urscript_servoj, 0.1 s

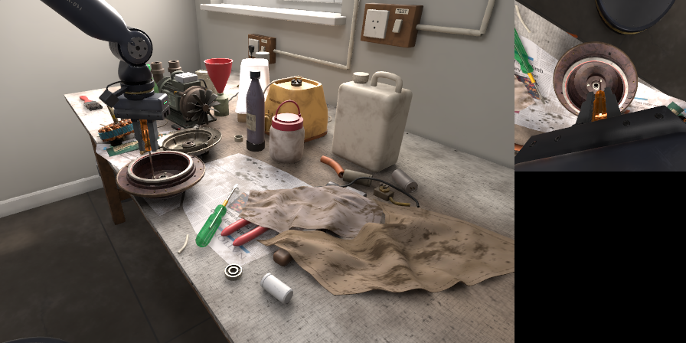R joints -3 53 81 0 46 -44, 551 30 128, 0 0 -100, -73 68 0, 19. Torso joints 570. Base. Camera 348 -702 461, 50 71 -49, 82 -58 0
servoj([-0.0584, 0.9269, 1.4187, 0.0063, 0.7977, -0.7679])
rq_move(211)
set_torso([0.570])
set_base([0.000, 0.000, 0.0000])

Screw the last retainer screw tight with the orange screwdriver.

servoj([-0.0581, 0.9284, 1.4260, 0.0068, 0.7873, -0.2451])
rq_move(255)
set_base([0.000, 0.000, 0.0001])
